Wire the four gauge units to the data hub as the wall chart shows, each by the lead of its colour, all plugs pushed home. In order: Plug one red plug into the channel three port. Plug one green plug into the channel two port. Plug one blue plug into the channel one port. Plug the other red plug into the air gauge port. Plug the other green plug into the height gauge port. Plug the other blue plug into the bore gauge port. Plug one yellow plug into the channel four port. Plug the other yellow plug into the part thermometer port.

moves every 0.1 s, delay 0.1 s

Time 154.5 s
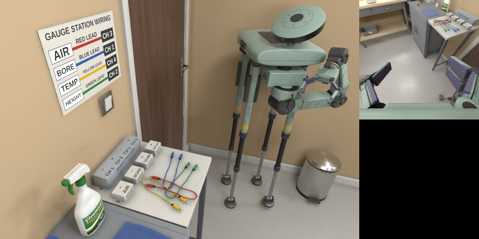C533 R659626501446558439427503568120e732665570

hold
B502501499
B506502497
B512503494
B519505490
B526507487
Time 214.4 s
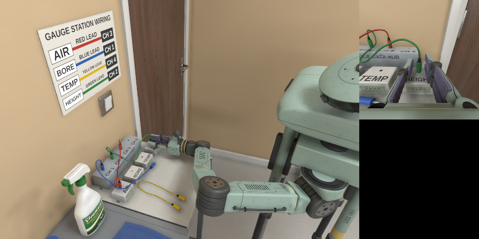C533 R468678480406507534534497594028e525647373

R512493495500499499500
R517489493502499496500
R518484491507498485500
R516481489513496472500
R512483486516493464500
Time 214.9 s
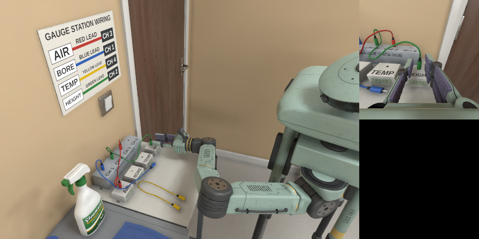C533 R476672476407519532530486594028e527644366

R508486483516490460516e505496483
R501491481515487461500
R495494480513484462500
R491497479511480461500
R490498479509478461500
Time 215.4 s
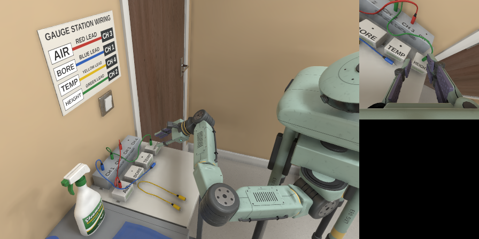C533 R478667466433570526483452586044e528645363

R491503480505476463500
R491509481502473464500
R491516485498472465500
R493522490495472468500e498491540
R495519494495478476500e500489533
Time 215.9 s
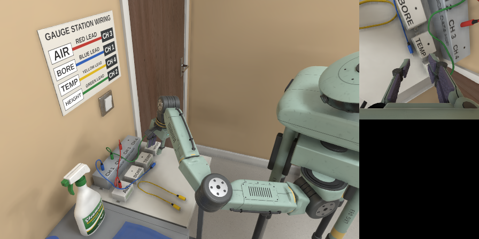C533 R473671456485598510421482559044e525644380

R497511497496487487500
R499507499498494494500
hold
R499501500
R499500500499500501500
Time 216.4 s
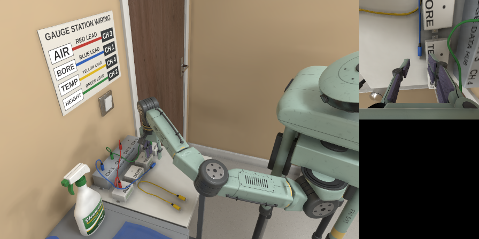C533 R472676455503600504410501544044e525643387

hold
R501500500500500501482
R508501503502500504500
R517503507503499508500
R514509507503499507500
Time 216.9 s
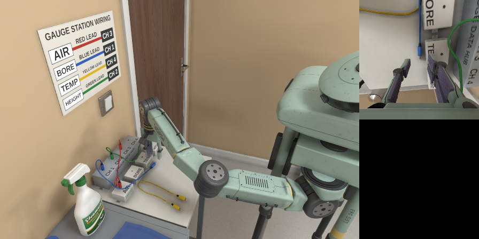C533 R474677456498600505410496544035e525644382

R505515504
R497518502
R495516502
R497512502e500502500
R499509501e500501499
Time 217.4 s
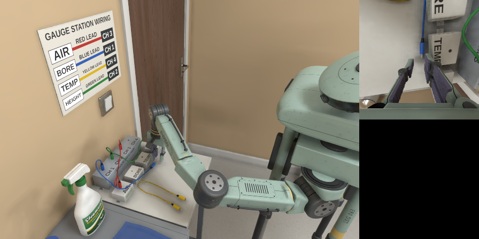C533 R475684458494600507410491543026e524648380

R500508499
R500507499
R502506499498502496500
R505504497496504492500
R510502495497505494500
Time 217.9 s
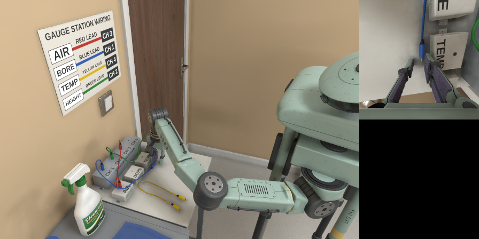C533 R476688458498600506411495545026e524650381

R513501493498507498500
R514500492499507500500
R512500493500506500500
R507500496500504499500
hold
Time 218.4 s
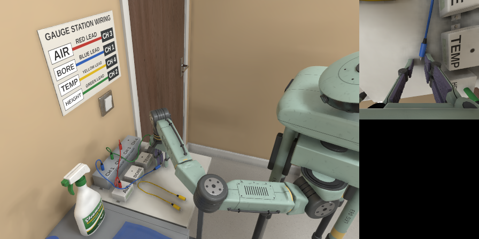C533 R482688454501600503417499555026e524651377

hold
hold
R497500497501510499500
R493499495502518499500e500498499
R488500490502513499500
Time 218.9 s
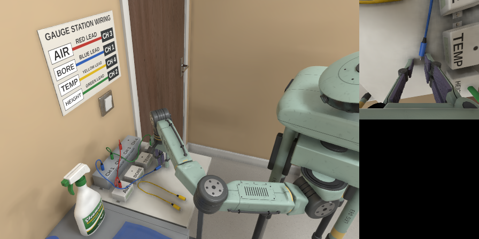C533 R482688454503600504423500564026e524651377

R486500486
R486500485500501500500
R487500487
R490501491
R494501494500500500474
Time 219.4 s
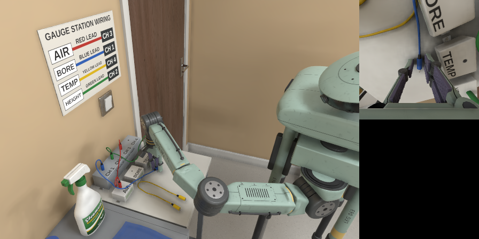C533 R474688447504600504428500570026e524651375

hold
hold
hold
hold
hold
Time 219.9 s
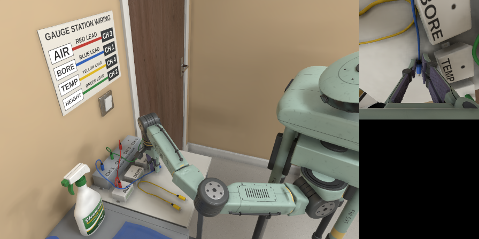C533 R473688446504600504428500570012e524651374

hold
hold
R499493500500500501500
R498483500500501503500e503482499
R496470500503507510500e507472487
